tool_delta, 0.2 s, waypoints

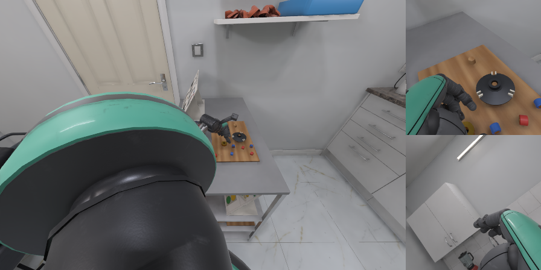R 554 -73 -81, 48 -4 88, 80 -40 -45, 96, tips 15 -12 123, 21 106 124, 4 106 125, -13 107 122, -28 104 102. L 128 493 549, 43 90 -7, -15 -1 -99, 23, tips 16 -21 124, 15 -73 126, 6 -44 74, -10 -40 66, -22 -40 59. Base. Head 63 40. Camera 569, -2 65 76, 100 3 0

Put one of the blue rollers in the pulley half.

R500500500 L502501516499500501499t500500500i500501500m500500500r500500500l500500500 B500500500
